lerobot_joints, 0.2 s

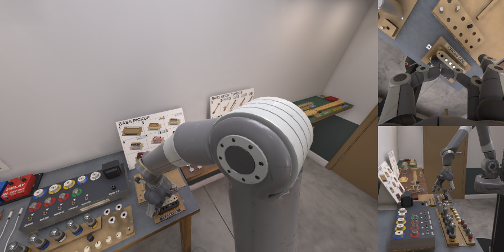R joints -19 13 24 128 -23 47 66, 373 262 66, 3 -1 -100, 88 -47 4, 0, tips 0 -14 158, 30 95 176, 0 10 160, -30 95 176. Torso joints 745. Base. Camera 27 153 745, 81 -4 -58, -5 -100 0
{"j1.pos": -18.8, "j2.pos": 12.8, "j3.pos": 24.2, "j4.pos": 127.7, "j5.pos": -23.1, "j6.pos": 46.6, "j7.pos": 66.4, "grip.pos": 0, "thumb_x.pos": 0.0, "thumb_y.pos": -13.9, "thumb_z.pos": 158.1, "index_x.pos": 30.3, "index_y.pos": 94.9, "index_z.pos": 176.4, "middle_x.pos": 0.0, "middle_y.pos": 9.8, "middle_z.pos": 160.1, "ring_x.pos": -30.3, "ring_y.pos": 94.9, "ring_z.pos": 176.4, "t1.pos": 744.8, "forward.pos": 0.0, "left.pos": 0.0, "turn_left.pos": 0.0}

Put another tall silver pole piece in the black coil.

{"j1.pos": -18.4, "j2.pos": 12.3, "j3.pos": 24.2, "j4.pos": 128.7, "j5.pos": -22.7, "j6.pos": 46.5, "j7.pos": 65.9, "grip.pos": 0, "thumb_x.pos": 0.0, "thumb_y.pos": -10.9, "thumb_z.pos": 155.9, "index_x.pos": 30.3, "index_y.pos": 95.6, "index_z.pos": 175.9, "middle_x.pos": 0.0, "middle_y.pos": 3.8, "middle_z.pos": 157.1, "ring_x.pos": -30.3, "ring_y.pos": 94.4, "ring_z.pos": 176.7, "t1.pos": 744.8, "forward.pos": 0.1, "left.pos": 0.0, "turn_left.pos": 0.0}
